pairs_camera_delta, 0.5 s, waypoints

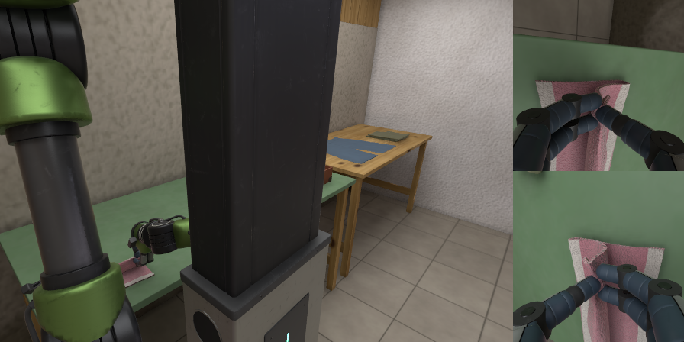R -376 273 977, -39 67 63, 62 70 -36, 0, tips 0 -7 142, 12 7 144, -12 6 144. L -527 326 832, -40 67 62, -62 -70 36, 0, tips 0 6 142, 12 -5 144, -12 -7 144. Base. Camera 665, 2 -94 -35

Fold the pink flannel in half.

R: position x=+14 y=+28 z=-5 rotation rx=+2.4 ry=-1.0 rz=+2.5 thumb thumb_x=+0 thumb_y=+22 thumb_z=-14 index index_x=+0 index_y=-18 index_z=-9 middle middle_x=+0 middle_y=-17 middle_z=-9 | L: position x=+16 y=+28 z=-5 rotation rx=+2.8 ry=-0.3 rz=+2.6 thumb thumb_x=+0 thumb_y=-22 thumb_z=-14 index index_x=+0 index_y=+17 index_z=-9 middle middle_x=+0 middle_y=+19 middle_z=-9 | base forward=+0 left=+0 turn_left=+0.0
